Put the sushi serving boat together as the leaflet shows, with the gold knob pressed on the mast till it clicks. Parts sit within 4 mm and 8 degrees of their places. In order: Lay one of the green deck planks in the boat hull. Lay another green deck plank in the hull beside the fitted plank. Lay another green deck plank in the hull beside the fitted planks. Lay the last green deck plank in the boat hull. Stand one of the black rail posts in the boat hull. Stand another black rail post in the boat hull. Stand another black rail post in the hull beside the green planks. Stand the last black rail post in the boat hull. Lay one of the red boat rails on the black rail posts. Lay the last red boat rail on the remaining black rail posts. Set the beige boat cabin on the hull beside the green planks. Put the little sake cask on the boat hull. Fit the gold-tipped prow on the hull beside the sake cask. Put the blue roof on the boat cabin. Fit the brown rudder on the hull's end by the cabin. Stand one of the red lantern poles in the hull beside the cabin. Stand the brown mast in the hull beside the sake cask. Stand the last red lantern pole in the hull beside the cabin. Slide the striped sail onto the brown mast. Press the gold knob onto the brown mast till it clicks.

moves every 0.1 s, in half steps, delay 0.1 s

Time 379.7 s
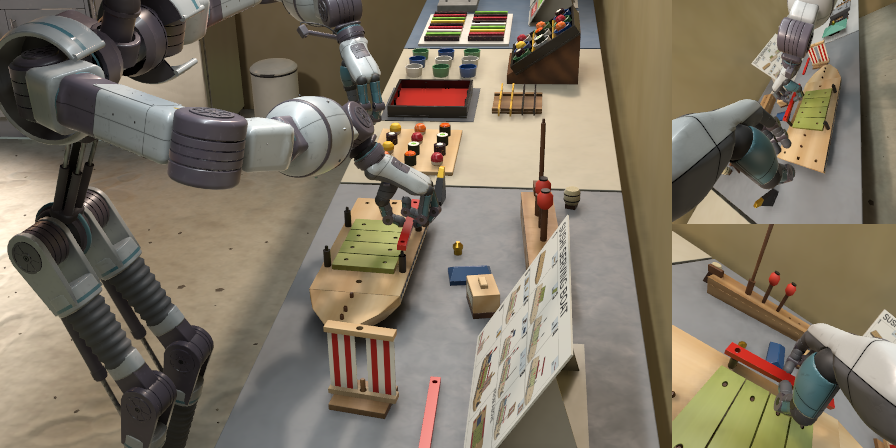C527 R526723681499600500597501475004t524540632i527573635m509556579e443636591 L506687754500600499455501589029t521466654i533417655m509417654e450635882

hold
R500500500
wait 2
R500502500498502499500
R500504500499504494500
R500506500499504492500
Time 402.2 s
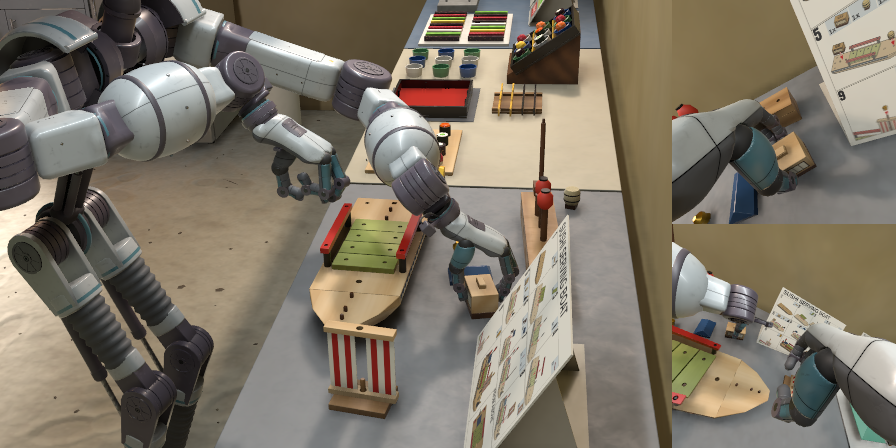C527 R479680628501600500591499458016t524532633i526584635m509554593e371624558 L559741646500600501400500498046t521479653i534412654m509412654e508673758

hold
hold
L500484500
L500468500
L499444504498502499500
L496428509500504500500e515464521
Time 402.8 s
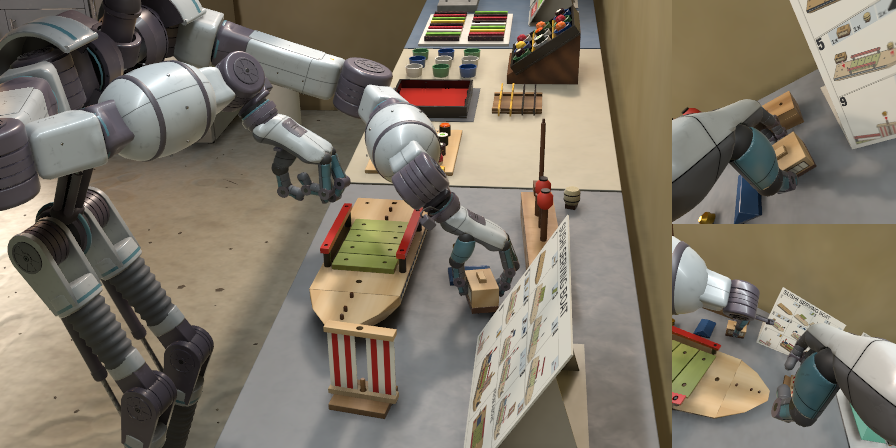C527 R480680628501600500591499458016t524532633i526584635m509554593e371624558 L559737646500600500400500498046t521479653i534412654m509413654e508672758

L490410520500506500500e518454533
L482402531499508502500e519452546
L475408551500510503500e516458566
L468418568502510501500e512464578
L460436582502508501500e506474591
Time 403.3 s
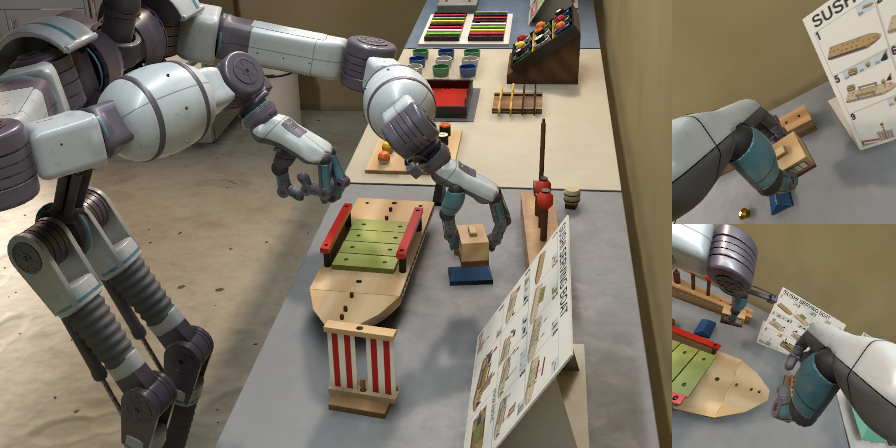C527 R479680628501600500591499458016t524532633i526584635m509554593e371624557 L555715654500600500400500505046t521479653i534412654m509413654e512662769

L454450590500508503500e501480600
L451470598500508503500e494488607
L448482601502508501500e487492609
L447490603502508501500e481494610
L447498603502508504500e477496609
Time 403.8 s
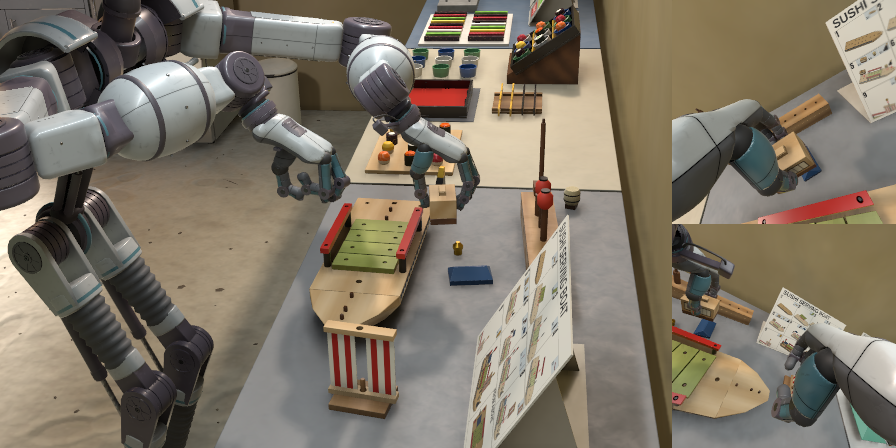C527 R479679628501600500591499458016t524532633i526584635m509554593e371624558 L543704678501600499401501513046t521479653i534412654m509413654e512657795

L449504604502508504500e470496609
L449504604500510503500e463490612
L447510603500510503500
L447518603500508503500
L451526598502508501500
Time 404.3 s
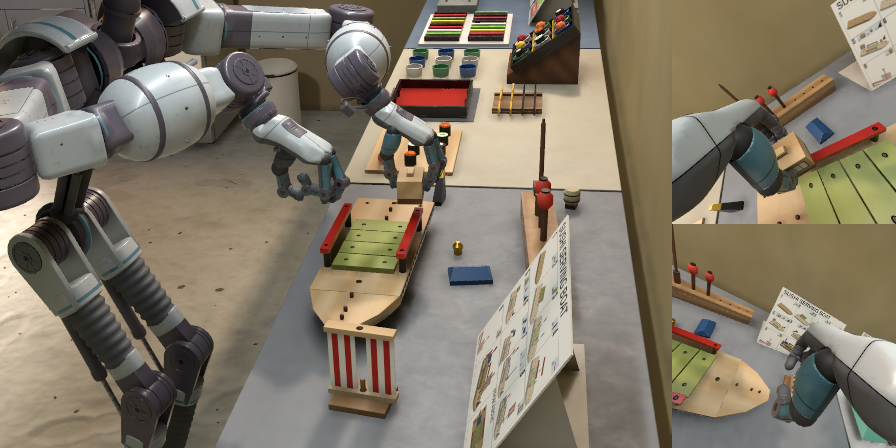C527 R479680628501600500591499458016t524532633i526584635m509554593e371624558 L529706705500600499402500521046t521479653i534412654m509413654e503656824

L454540590502508501500
L462554572502508501500e450502575
L475558548500506503500
L488548523500504503500
L497534508
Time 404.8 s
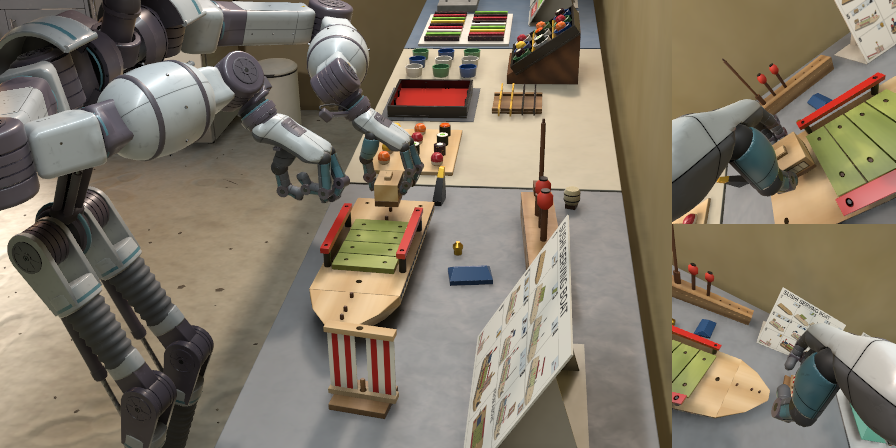C527 R479679628501600500591499458016t524532633i526584635m509554593e371624558 L519717723500600500404500527046t521479653i534412654m509413654e490657846

L500520500
L500512500
hold
L499502502
hold
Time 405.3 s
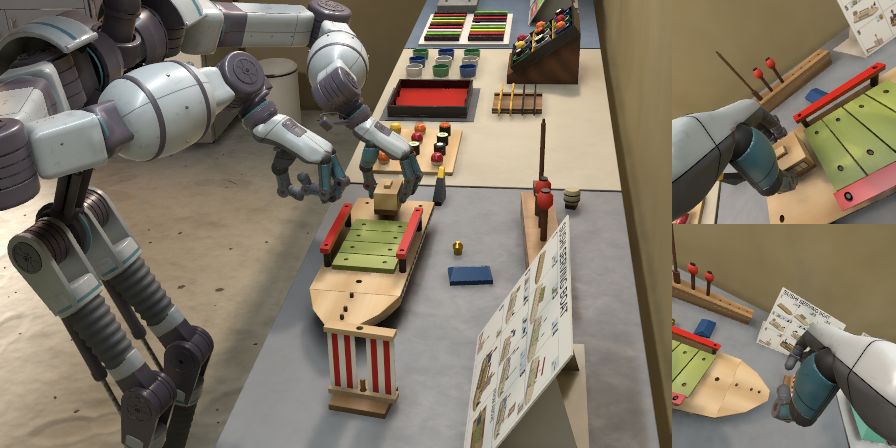C527 R479680628501600500591499458016t524532633i526584635m509554593e371624557 L519721724499600500404499527046t521479653i534412654m509413654e489659847

hold
hold
L500502500500502500500
L500506500502504501500
L498510499503504500500
L498510499503504500500
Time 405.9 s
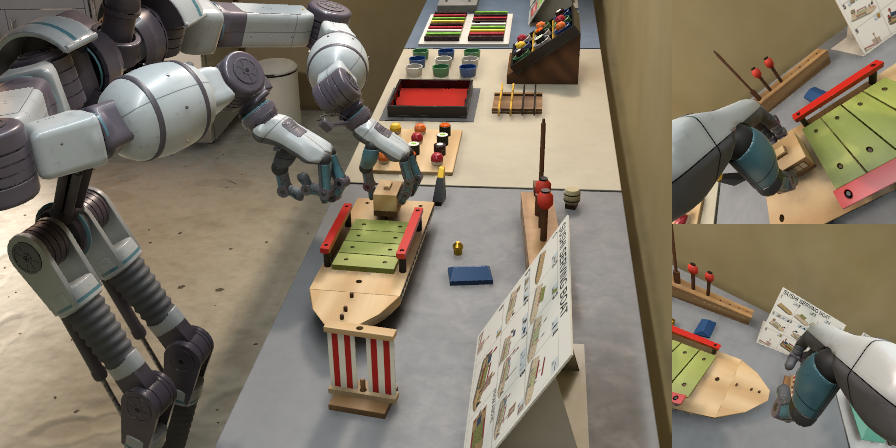C527 R479680628501600500591499458016t524532633i526584635m509554593e371624558 L519722724499600501404499529046t521479653i534412654m509413654e489659847

L498512499
L500512500
L498512499
L500510500
L500512500
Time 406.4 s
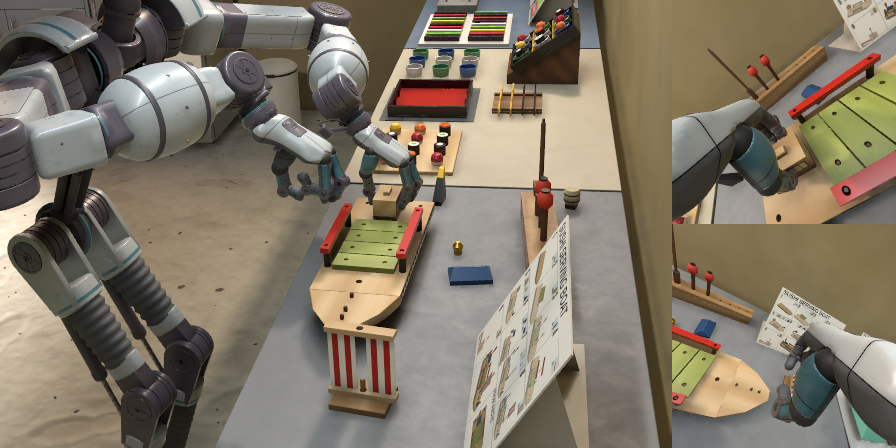C527 R479680628501600500591499458016t524532633i526584635m509554593e371624558 L519725724499600502405499530046t521479653i534412654m509413654e489661846

L500512500
L500508500
L500500500t503475496
hold
hold
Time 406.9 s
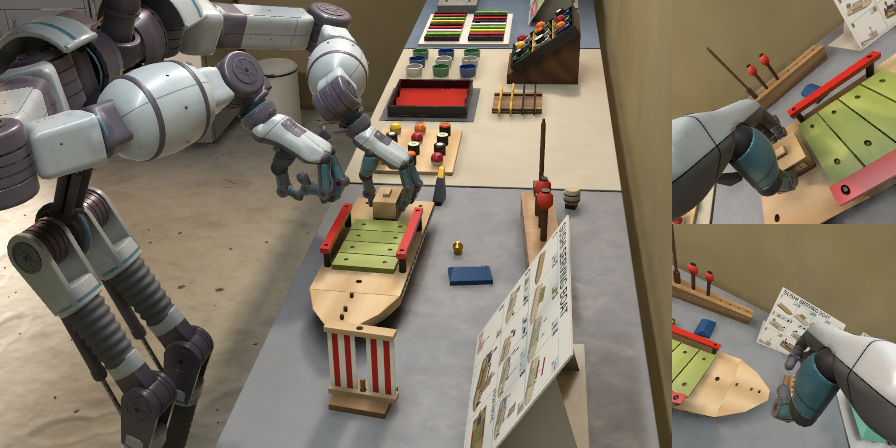C527 R479680628501600500591499458016t524532633i526584635m509554593e371624558 L519726724499600502405499530046t522479653i534412654m509413654e489661846

L500500500
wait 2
R498500486 Lt501487498i499506499m500506498
R492500470500502500500 Lt500499500i500501500m500501500
R488500449500504500500 Lt500501500i500499500m500499500
R485500432500504500500
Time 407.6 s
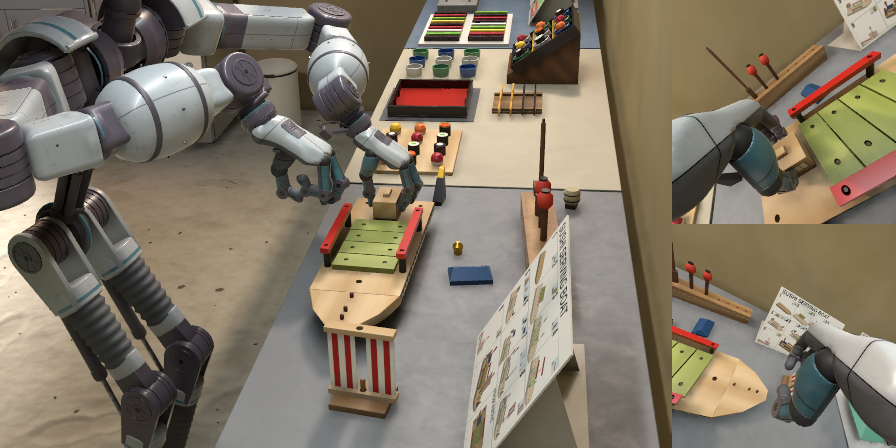C527 R479680625501600500590499457016t524532633i526584635m509554593e368625557 L519726724499600501405499530048t522480653i533412654m509413654e489661846

R481500414500506500500 L500498500t500500499i500499500m500499500
R478500405500506500500 Lt500501500i500499500m500499500
R479500410500506500500 Lt500504500i500495500m500495500
R482500423500504500500 L500496500t500507500i500490500m500489500
R489500445 L500486500t500505500i500490500m500489500
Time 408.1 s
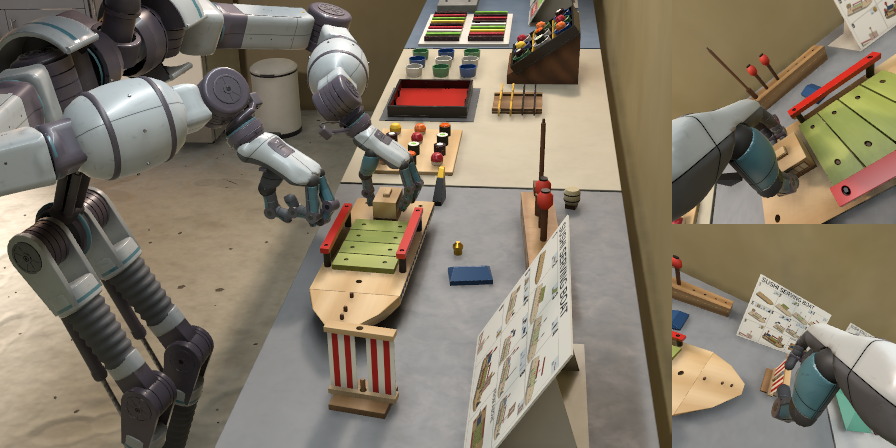C527 R474679604501600500588499453016t524532633i526584635m509554593e350629557 L519726724499600502405499530053t522483653i534409654m509410654e489661846

R493500465500502500500 L500474500t500501500i500494500
R497500483 L500454500t500498500
R498500489 L506438502
L535434510500496500500
L564444517499492502500e502466507
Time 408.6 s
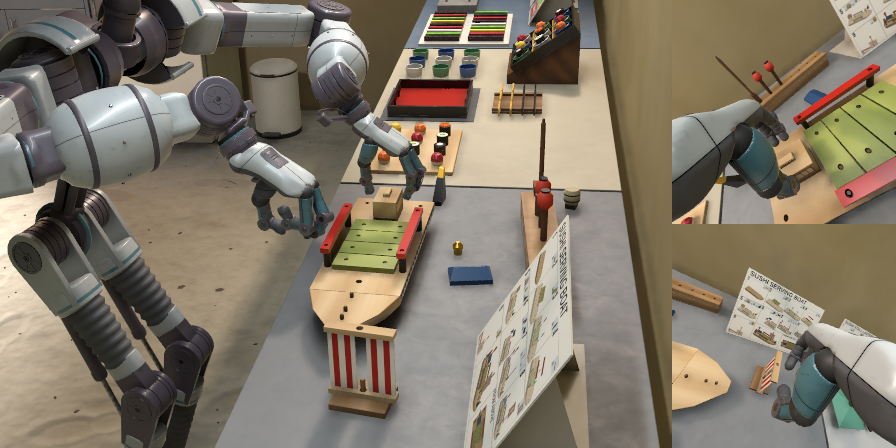C527 R473679595501600500588500452016t524532633i526584635m509554593e343630557 L519717724500600501405499530066t522486653i534399654m509399655e489658847

R500500500 L591462522499490502500e502470507
L603478526500490500500
L609490527500490500500
L609494527498490499500
L609496527500490497500e508492493
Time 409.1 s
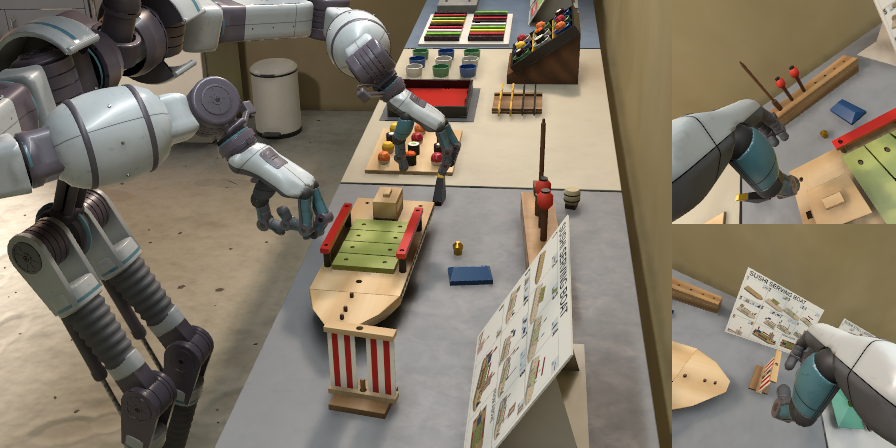C527 R472679595501600500588499452016t524532633i526584635m509554593e343630557 L541708729498600501403498522066t522486653i534399654m509399655e490652848

L606498528500490497500
L606498528500490497500
L609502527500490497500
L609502527501490498500
L607502526500490497500e520498470
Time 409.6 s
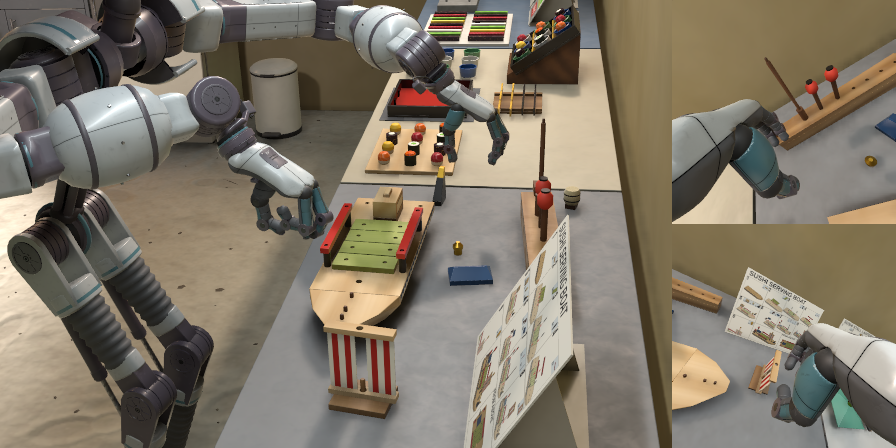C527 R472679595501600500588499452016t524532633i526584635m509554593e343630557 L570707737499600501401498514066t522486653i534399654m509399655e493652844

L609500527500490497500e521496468
L607502526500492497500e523498465
Re500494500 L606508528500490497500e525504459
L606512528500490497500e526506454
L606518528500490497500e526508447
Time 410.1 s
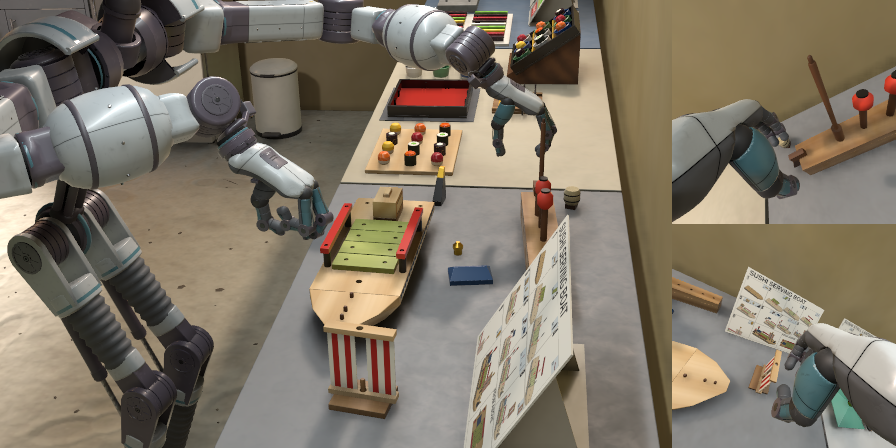C527 R472680595501600500588500452016t524532633i526584635m509554593e343630557 L597708743498600500400498505066t522486653i534399654m509399655e499652834

L603530526500490497500e527512443
L595544522501490496500
L582560520502490497500
L557568514501492496500
L534568508501494496500
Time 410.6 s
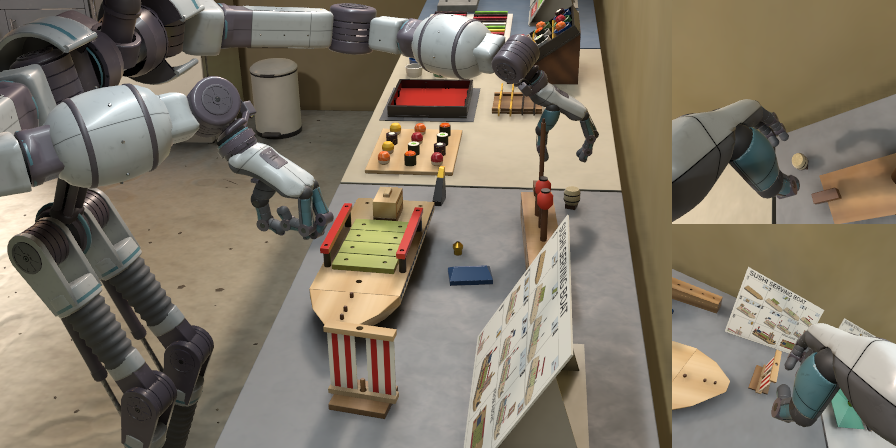C527 R472679595501600500588499452016t524532633i526584635m509554593e343629558 L623717750498600500400498497066t522486653i534399654m509399655e506655819

L515556503501496496500
L504536501
L498520499501498498500
L498512499
L501506498
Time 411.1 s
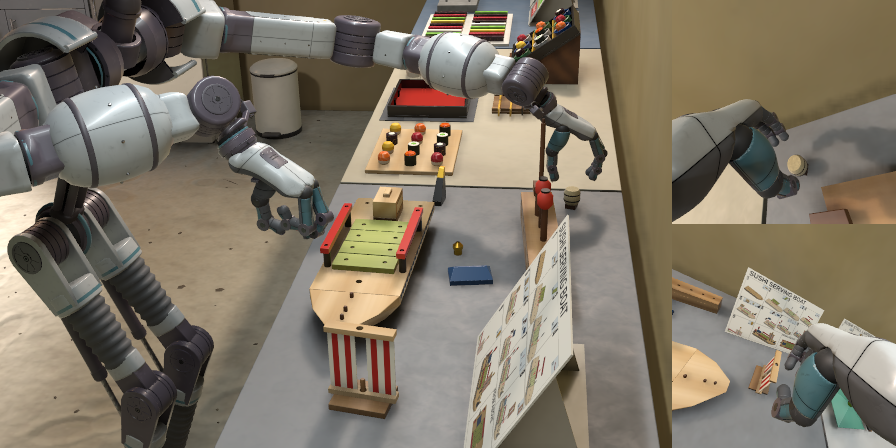C527 R472679595501600500588499452016t524532633i526584635m509554593e343629558 L627729751499600500400499493066t522486653i534399654m509399655e506661814

L500504500
hold
hold
hold
L500508500t500496500i500504500m500504500
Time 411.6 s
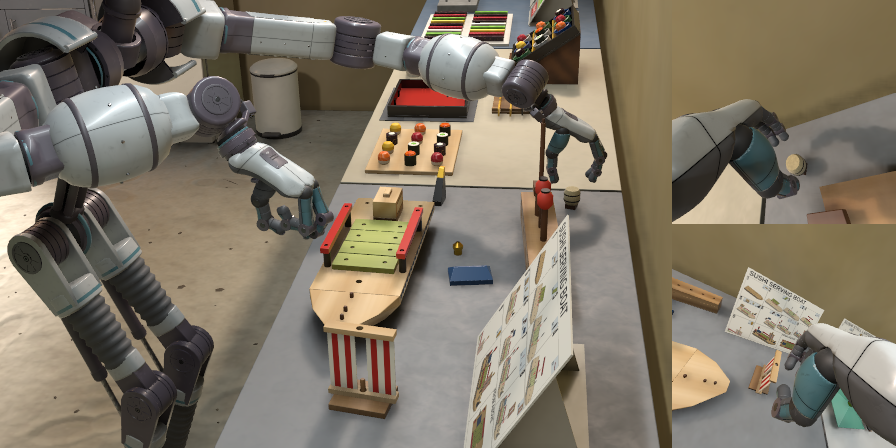C527 R472679595501600500588499452016t524532633i526584635m509554593e343629558 L627730751499600500400499493066t522486653i534399654m509399655e506661813

L500518500t500494500i500505500m500505500e500500497
L498532499i500505500m500505500
L501536498t500496500i500505500m500505500
L498544499t500496500i500505500m500505500
L500542500i500505500m500505500
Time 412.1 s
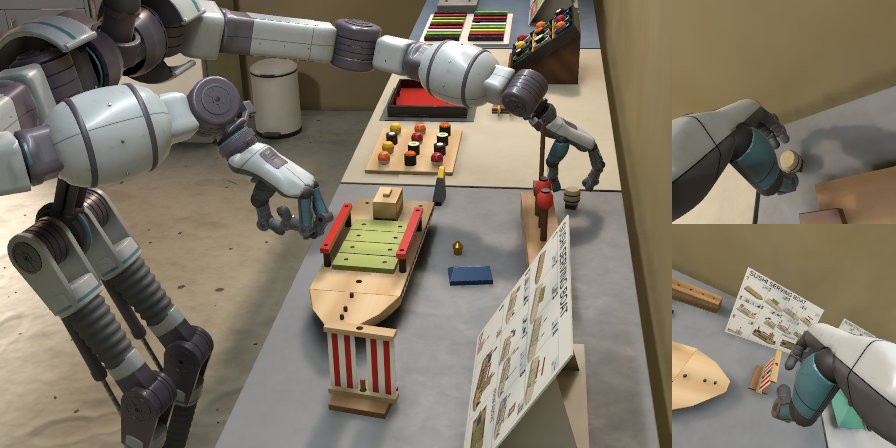C527 R472679595501600500588499452016t524532633i526584635m509554593e343629558 L627736751499600500400499493053t522479653i534406654m509406655e506663812

L500534500t500496500i500505500m500505500
L500524500t500496500i500505500m500505500
L500512500t500496500i500505500m500505500
Lt499496500i500505500m500505500
L500500500t499496500i500505500m500505500
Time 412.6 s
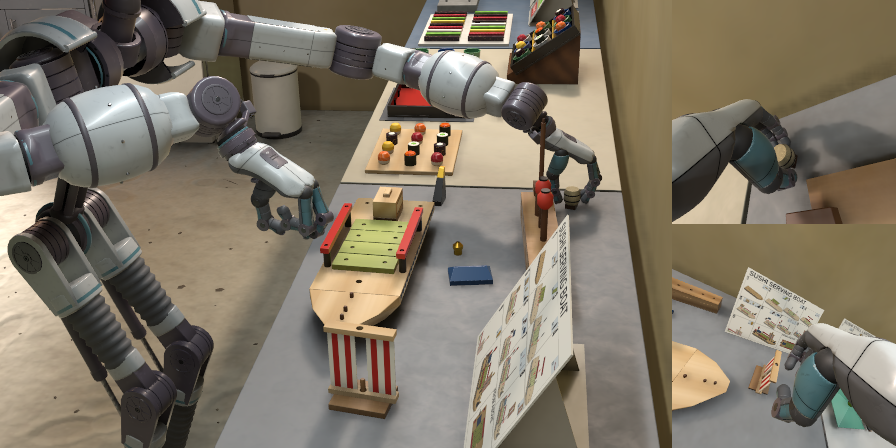C527 R472679595501600500588499452016t524532633i526584635m509554593e343629558 L627743751499600500400499493039t522474653i534414654m509414655e506666810

Lt500496500i500505500m500505500
Lt500496500i500505500m500505500
Lt500501500i500499500m500502500
Lt501493499i500502499m500502499
Lt501486497i499505498m500505497
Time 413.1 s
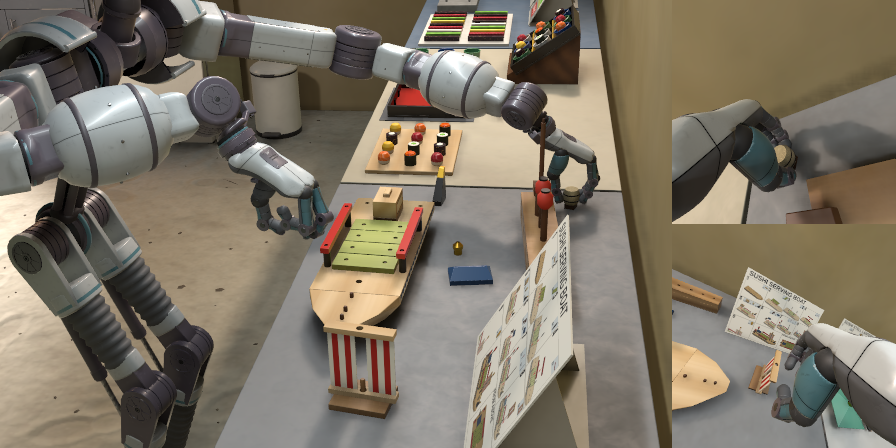C527 R472679595501600500588499452016t524532633i526584635m509554593e343629558 L627743751499600500400499493032t521472653i534418655m509419655e506666810

Lt501484496i499507498m500506497
hold
Lt502485497i499508498m500507498
Lm499508498
Li499509498
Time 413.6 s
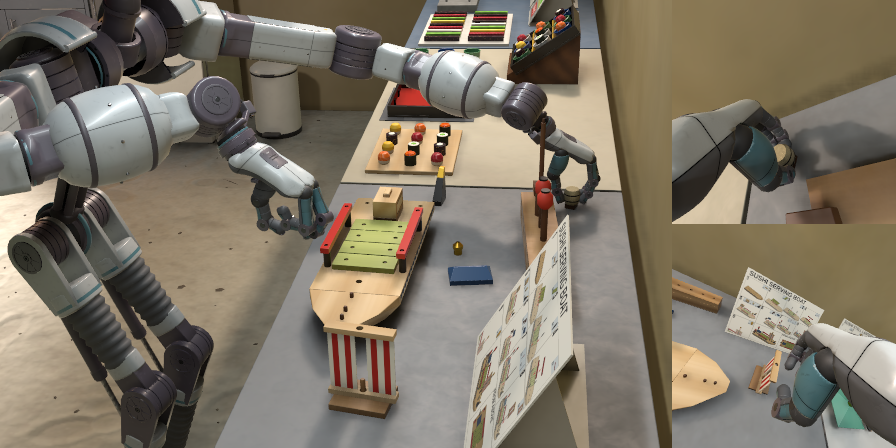C527 R472679595501600500588499452016t524532633i526584635m509554593e343629558 L627743751499600500400499493029t521469653i534419654m509419654e506666810

Lt502484496
L500498500
L500486500500502500500t502483496m500507497
L500470500
L497448498500506500500e500474520
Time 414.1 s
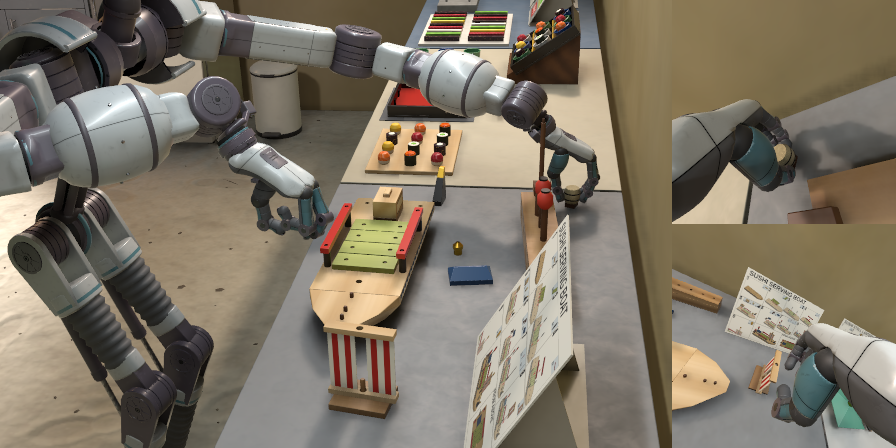C527 R472679595501600500588499452016t524532633i526584635m509554593e343629558 L627741751499600500400499494028t521468653i534419654m508420654e506666811

L491432496500512500500e499466529
L481412491500518500500e493462540
L468402486499520502500e493460544
L449408478499520502500e489464549
L435420470499520502500e483472550
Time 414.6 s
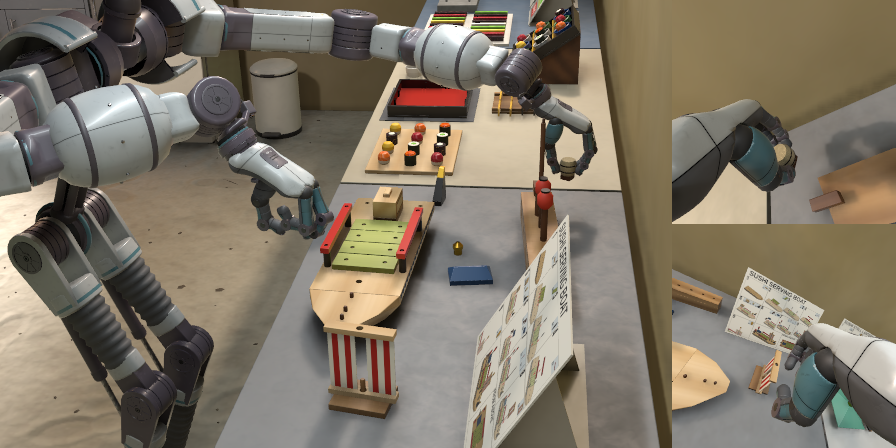C527 R472679595501600500588499452016t524532633i526584635m509554593e343629558 L622721749500600500400500506028t521468653i534419654m508420654e505658819

L420436464499520502500e481476550
L411450460499520502500e480480547
L403470456500520503500e481488543
L401480452500522503500e481494536
L398490453500522503500e482498531
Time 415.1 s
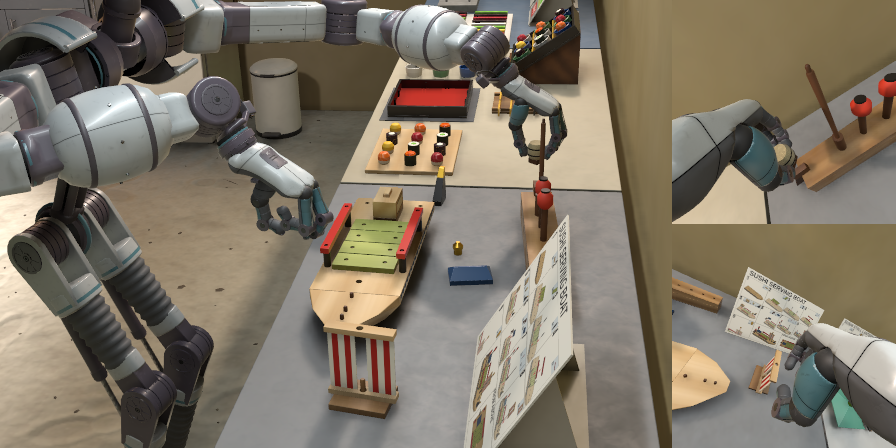C527 R472680595501600500588499452016t524532633i526584635m509554593e343629558 L600707739501600500403501524028t521468653i534419654m508420654e500652832

L398494453499522502500e483498530
L397502452498520503500e485502524
L398502450498520503500e489500519
L400498447500520503500
L402502444500522503500
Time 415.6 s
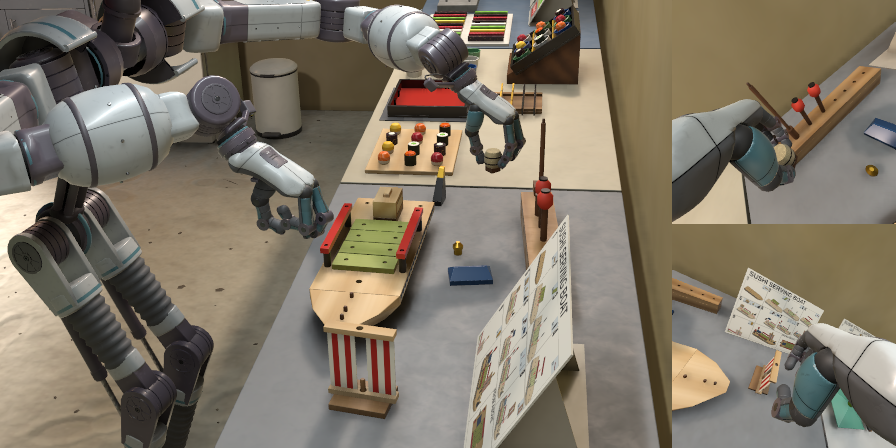C527 R472679595501600500588499452016t524532633i526584635m509554593e343629558 L574706726501600500409501542028t521468653i534419654m508420654e496652839

L404500438500522503500
L407502434500522503500
L409500431499520502500e512506477
L413500429499520502500e516504472
L417500424499520502500e520506463
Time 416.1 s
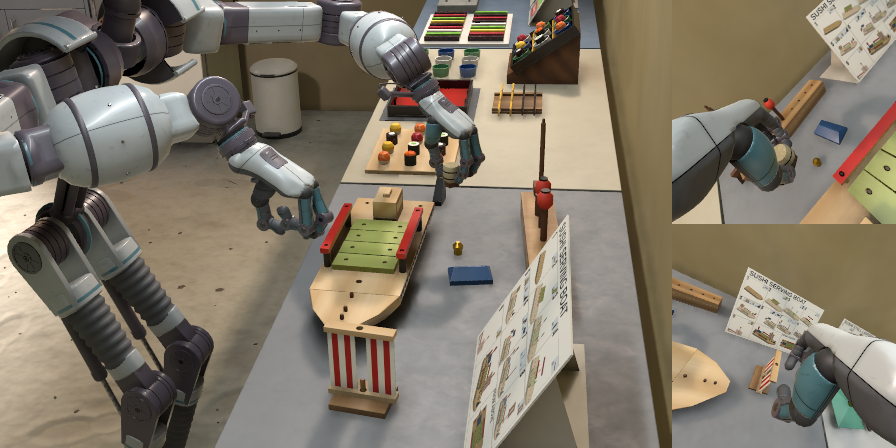C527 R472679595501600500588499452016t524532633i526584635m509554593e343629558 L550706710500600500418500558028t521468653i534419654m508420654e497654837

L420502419500522503500e524510453
L423500416499522502500e526512444
L427500414499520502500i498510497e526512440
L431498412500520500500e530512432
L434498410500520500500e530510425
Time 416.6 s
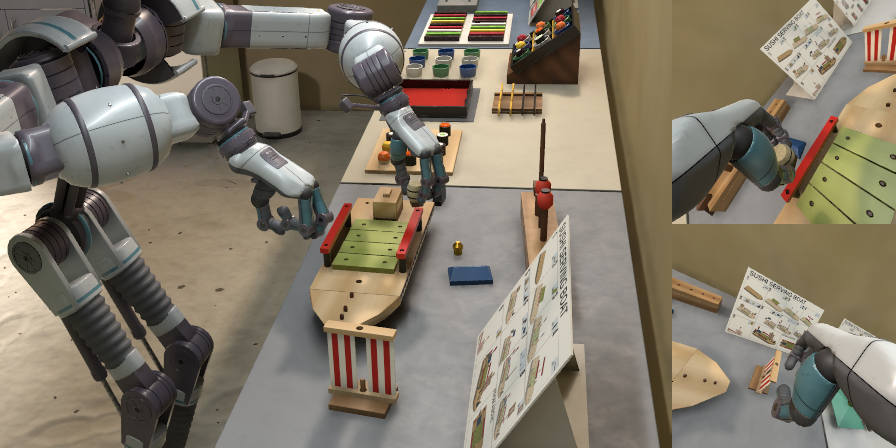C527 R472679595501600500588499452016t524532633i526584635m509554593e343629558 L530706689499600500430500572028t521468653i534419654m508420654e503656825

L436500408499520502500e527510423
L438498405499520502500e524508416
L438502405500522500500e522510412
L437506407500522500500e519512413
L438510408499520502500e515514412
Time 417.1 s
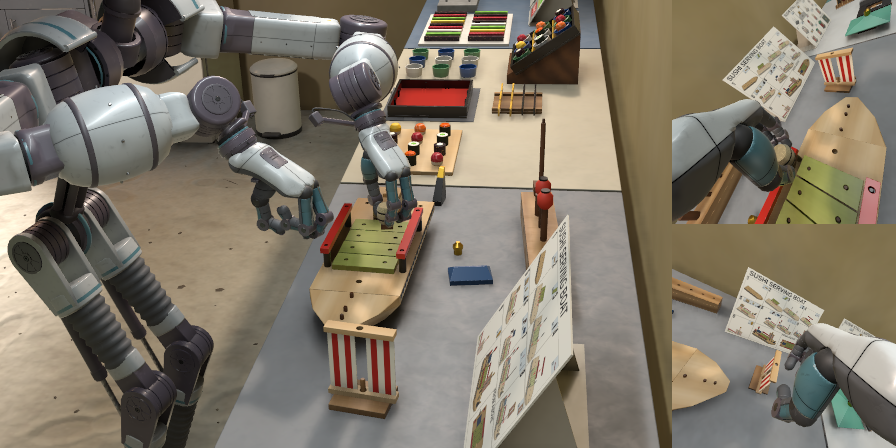C527 R472679595501600500588499452016t524532633i526584635m509554593e343629558 L513706665499600500445499584028t521468653i534419654m508420654e510658803

L438514408497520500500e510516411
L441526412498520499500e505522415
L446538418498520499500e499526420
L459550438500518500500
L472556457499514502500
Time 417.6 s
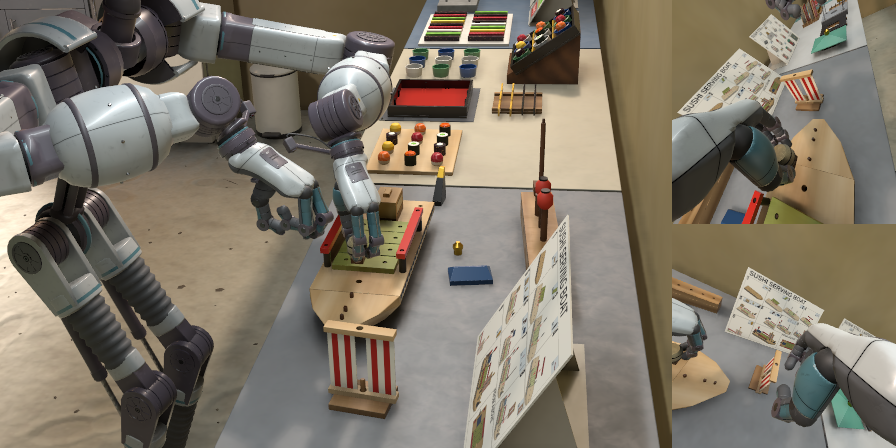C527 R472679595501600500588499452016t524532633i526584635m509554593e343629558 L498713642499600500461499592028t521468653i534419654m508420654e512663781

L487548481497508500500
L495534496497504500500
L502518501498502499500
L500510500
L500506500
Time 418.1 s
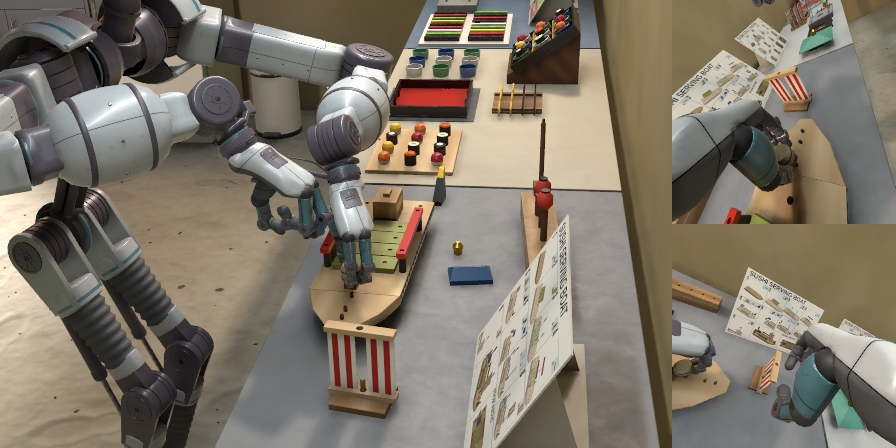C527 R472679595501600500588499452016t524532633i526584635m509554593e343629558 L496722638499600500467500594028t521468653i534419654m508420654e511669776

hold
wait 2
L500502500500498500500
L499508502500494500500
L497512500500492503500
L500512500500492503500
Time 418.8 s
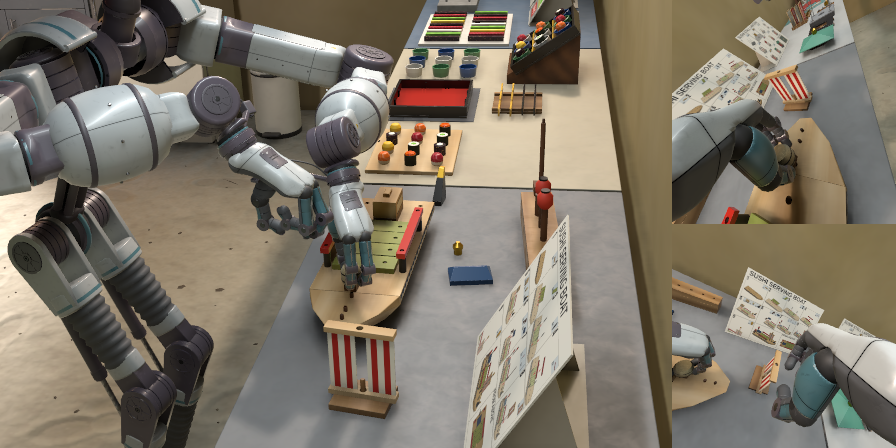C527 R472679595501600500588499452016t524532633i526584635m509554593e343629558 L495723638499600500465500594028t521468653i534419654m508420654e510670776

L500510500500494500500
L500510500500496500500
L498512499e500500500
L500512500
L500512500
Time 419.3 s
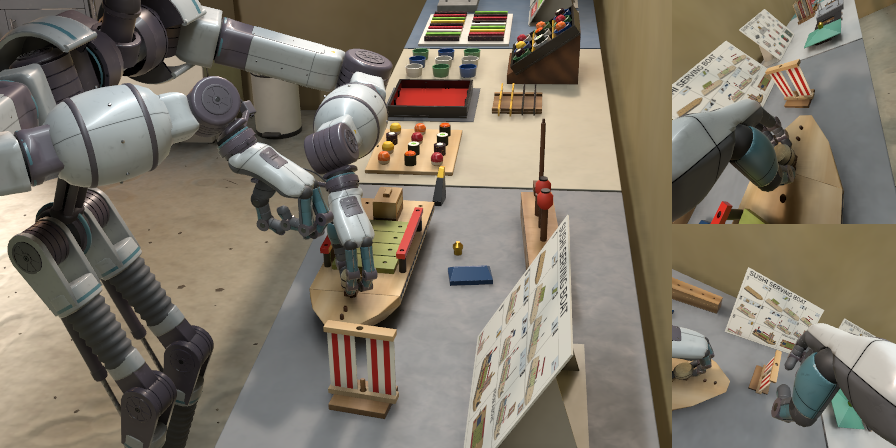C527 R472679595501600500588499452016t524532633i526584635m509554593e343629558 L495726638498600500460499592028t521468653i534419654m508420654e509672775

L500512500
L500512500
hold
L500500500
hold
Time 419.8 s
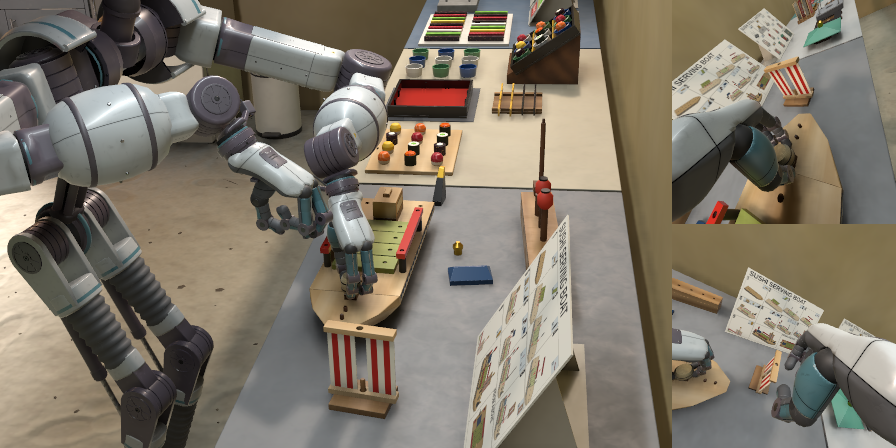C527 R472679595501600500588499452016t524532633i526584635m509554593e343629558 L495728638498600499460500592028t521468653i534419654m508420654e509673776

hold
hold
hold
hold
R489500492 Lt501489498i499506499m500504499
R474500481500502500500 L500500500t500497500i500502500m500501500
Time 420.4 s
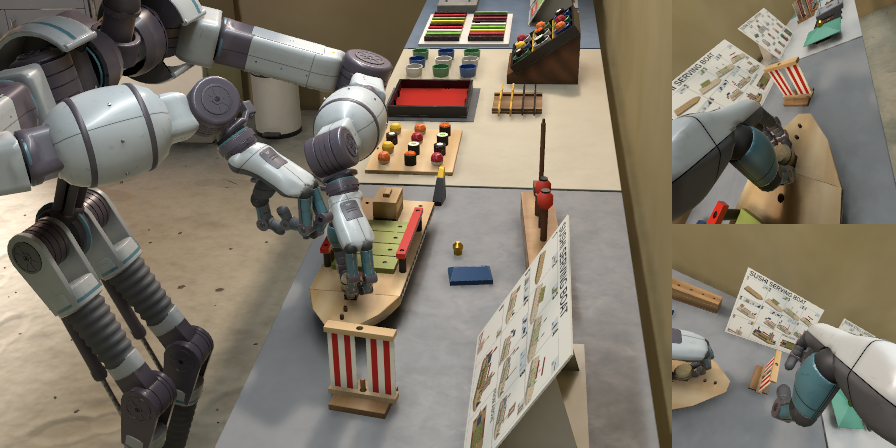C527 R472679595501600500588499452016t524532633i526584635m509554593e343629558 L495728638498600500460499592028t521468653i534419654m508420654e509673775

R457500471500504500500 Lt500501500i500499500m500499500
R443500463500504500500
R430500454500504500500 L499500502i500499500m500499500
R423502449500506500500 L499498502t500501500i500499500m500499500
R427502451502506501500 Lt500503500i500496500m500496500
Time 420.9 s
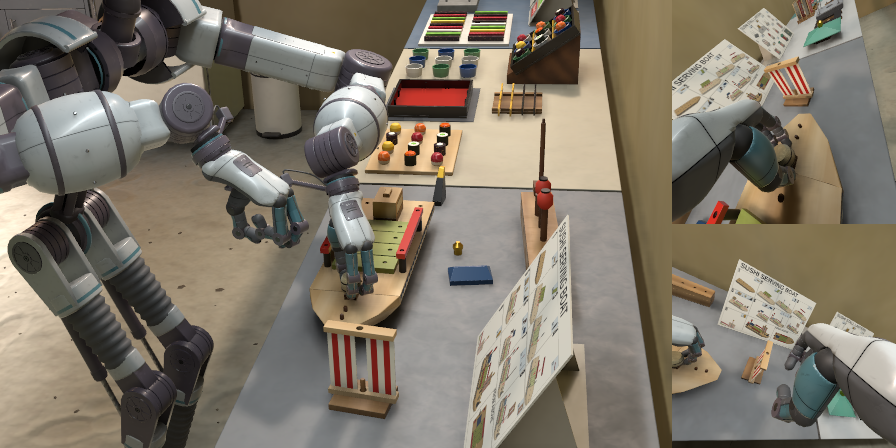C527 R461679587501600500586499450016t524532633i526584635m509554593e328632560 L495728638498600500460499592032t521470653i534418655m508419654e509673776

R436502458502504501500 L500496500t500508500i499491500m500490500
R457502471499504502500 L501486498t501509500i499489500m500488500
R474504481 L501474498
R487504491 L502454501t500502500i500496500
R494502495 L507440510500498500500m501498500
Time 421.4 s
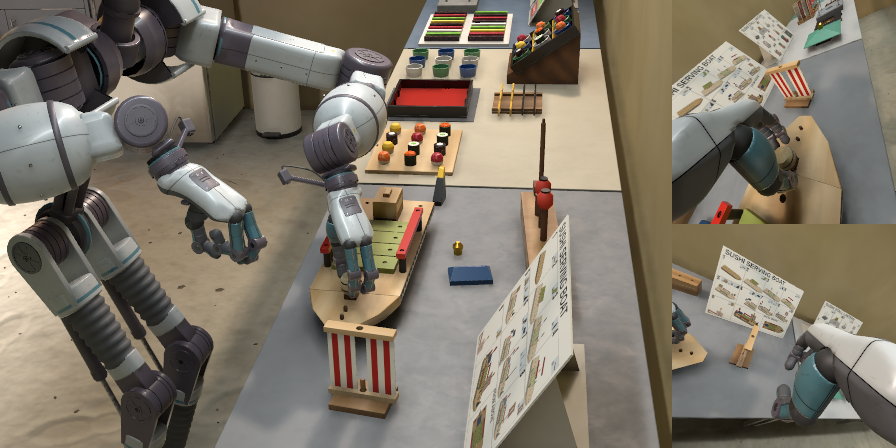C527 R447680578501600500584499446016t524532633i526584635m509554593e311635566 L495725638498600500460500592052t521479653i533406655m508406654e510671776

R497500498 L518440540500492500500e510462537
L531454572500486500500e506468569
R499500502 L542470595500482500500e500476589
L543484601502482501500e492486596
L544490602502482501500e487486599
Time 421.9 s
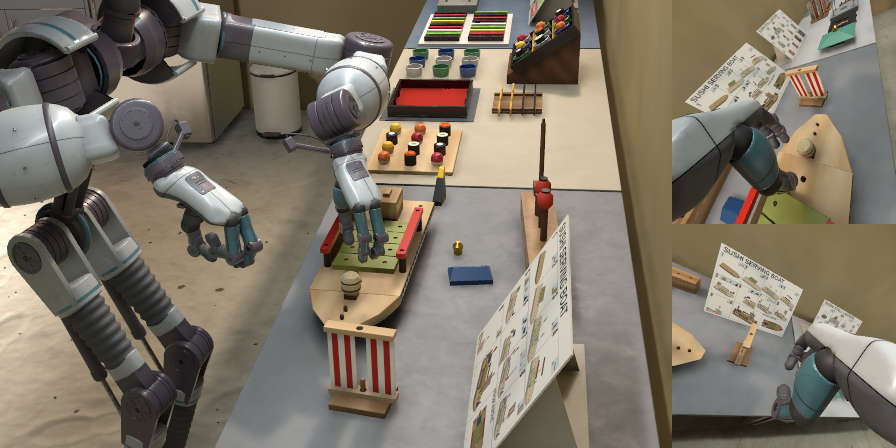C527 R445680577500600500584500446016t524532633i526584635m509554593e309636567 L501712651499600499453500588054t521479653i534405655m509404654e511664788

L544496602502484501500e482488599
L544498602503484500500e478488598
L543500601503484500500e474486597
L544498602500482500500e469484594
L544502602500482500500e466484594
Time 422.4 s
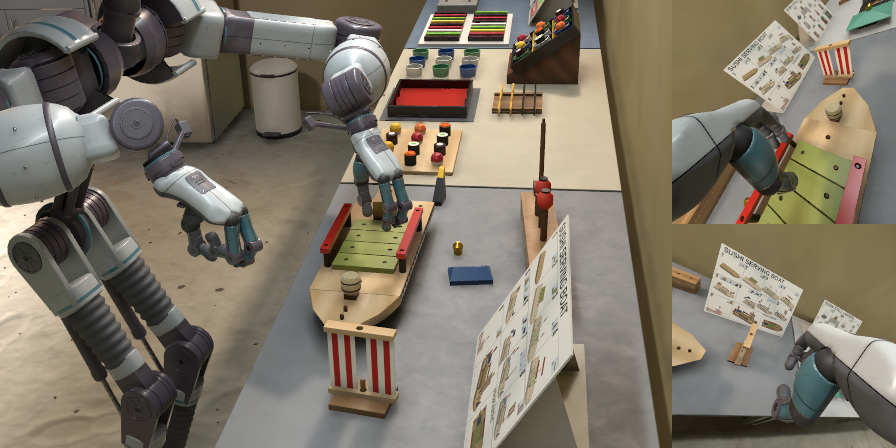C527 R445680577500600500584499446016t524532633i526584635m509554593e309636567 L512711677499600499440500580054t521479653i534405655m509404654e506661814

L544500602502482501500
L543498601503484500500
L544500602503484500500
L544502602500482500500e451476583
L544500602500482500500
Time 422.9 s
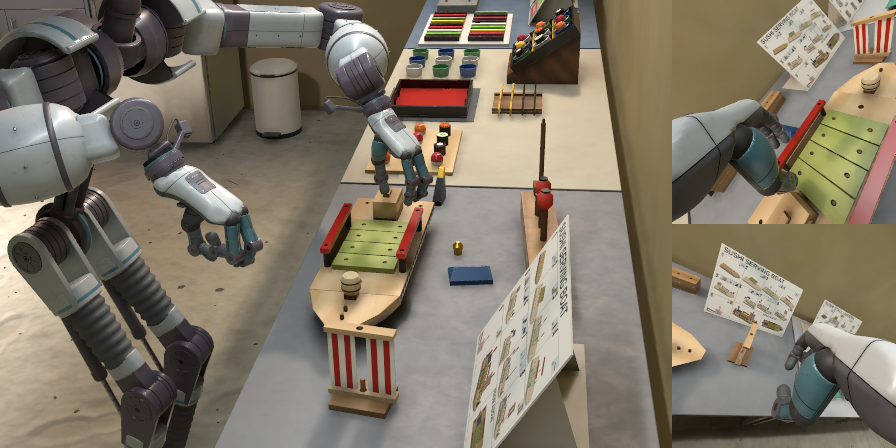C527 R445680577500600500584500446016t524532633i526584635m509554593e309636567 L523711704499600500428499570054t521479653i534405655m509404654e496657838

L544498602500482500500
L543502601502484501500
L544500602503482500500
L544500602501482498500e448472561
L544502602501482498500
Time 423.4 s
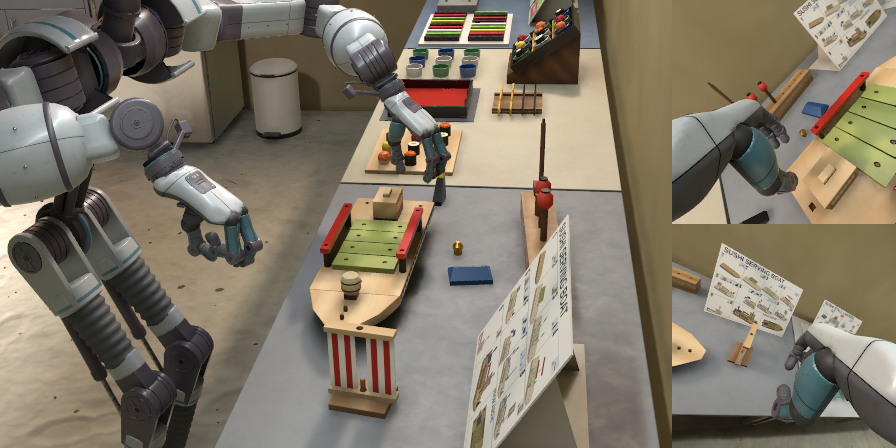C527 R445680577500600500584500446016t524532633i526584635m509554593e309636567 L535711730499600500418499557054t521479653i534405655m509404654e482652857

L544502602500484500500
L543506601500484500500
L541514599500482500500
L542520595501482498500
L535528580501486498500
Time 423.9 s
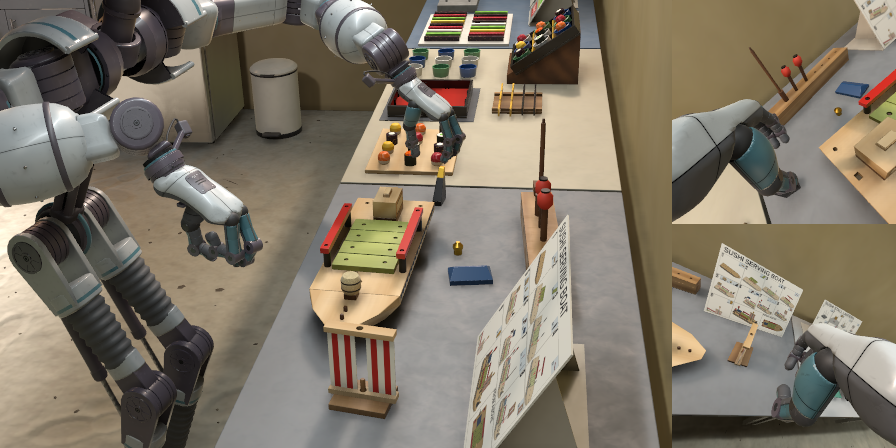C527 R445680577500600500584500446016t524532633i526584635m509554593e309636567 L546712757499600499410500544054t521479653i534405655m509404654e469646870

L527534562501488498500
L514534535502492501500
L506528512
L500518500
L500512500
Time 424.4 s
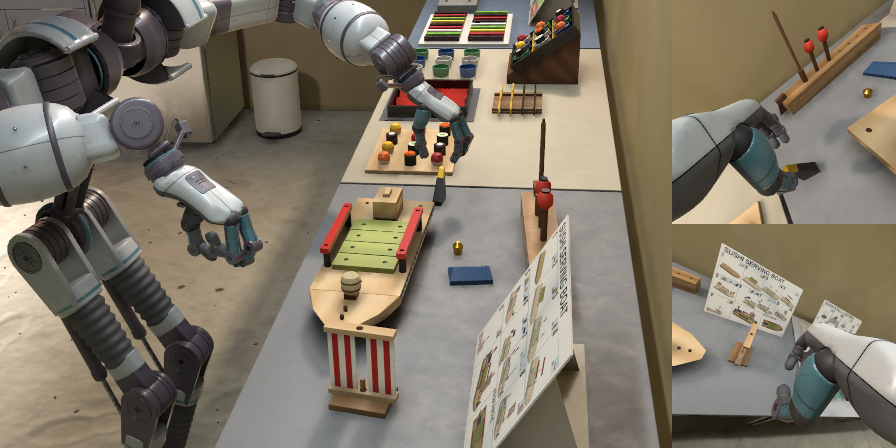C527 R445680577500600500584500446016t524532633i526584635m509554593e309636567 L552720770499600500407499536054t521479653i534405655m509404654e464646874

hold
L500502500
hold
hold
L498510499t500496500i500503500m500503500
L498522499498500499500t500495500i500505500m500505500e500500500
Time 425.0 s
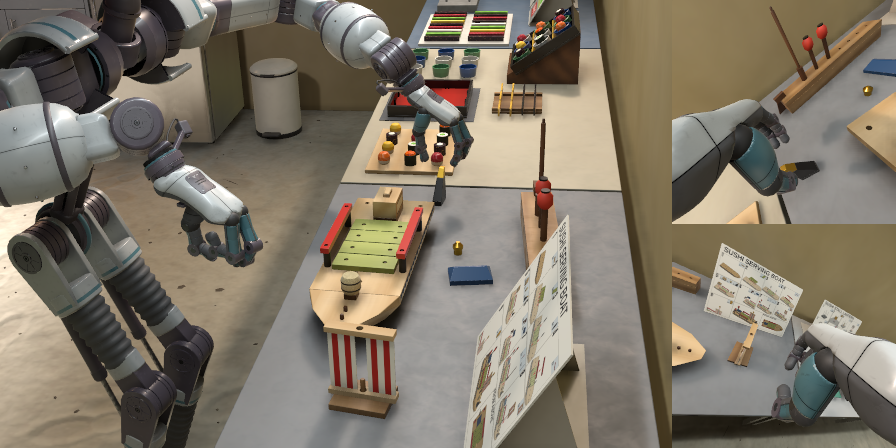C527 R445680577500600500584500446016t524532633i526584635m509554593e309636567 L552721770499600500407499536054t521479653i534405655m509404654e464646873

L500536500t500495500i500505500e502504497
Re500506500 L502544501t500496500i500505500m500505500e506504495
L497554500t500496500i500505500m500505500e506510495
L498554499t500496500i500505500m500505500
L500550500t500496500i500505500m500505500
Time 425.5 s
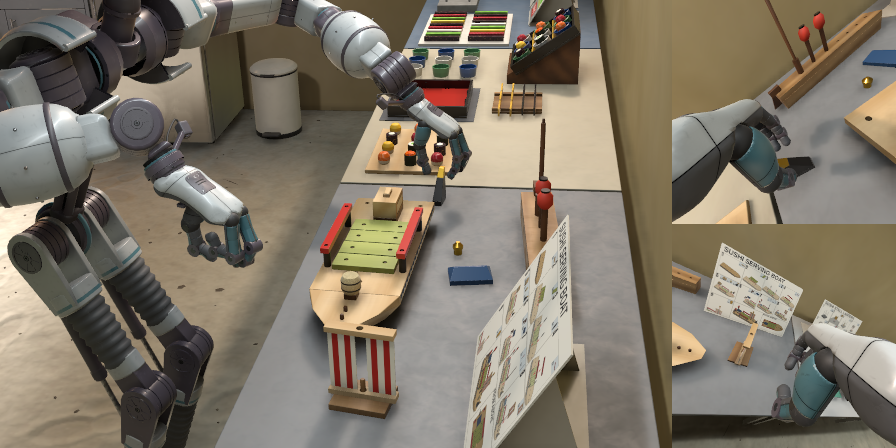C527 R445680577500600500584500446016t524532633i526584635m509554593e310636567 L552731770499600500407500536040t521473653i534412655m509412654e465647872

L500548500t500496500i500505500m500505500
L500540500t500496500i500505500m500505500
L500528500t500496500i500505500m500505500
L500516500501500498500t500496500i500505500m500505500
Lt500496500i500505500m500505500
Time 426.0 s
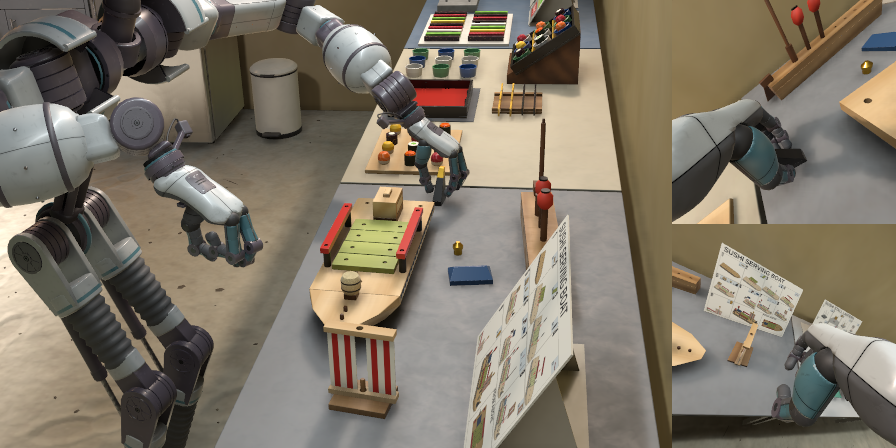C527 R445680577500600500584500446016t524532633i526584635m509554593e310636567 L552742770500600499407500536026t522467653i534420655m509420654e466651871

Lt500495500i500505500m500505500
Lt500495500i500505500m500505500
Lt500499500i500501500m500501500
Lt500491497i499504498m499503498
Lt501482494i498508497m499507496
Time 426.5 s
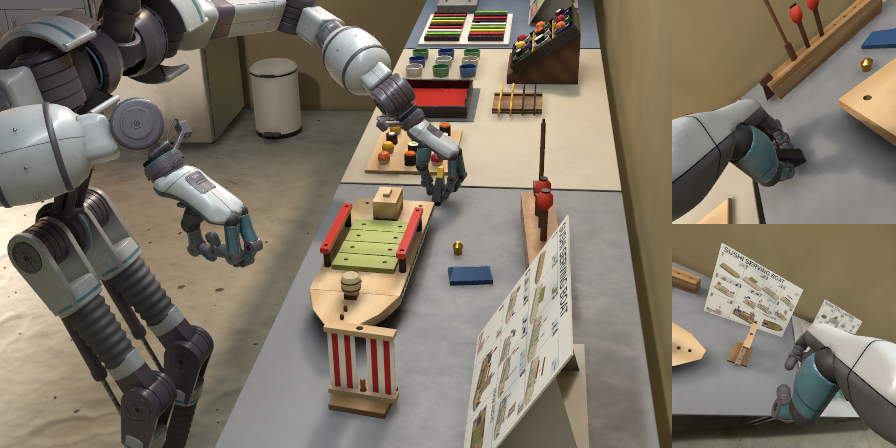C527 R445680577500600500584500446016t524532633i526584635m509554593e310636567 L552742770500600500407500536018t522464654i534426655m509425655e467651871

Lt502476492i498511496m499510495
hold
Li498512496m499511496
hold
hold
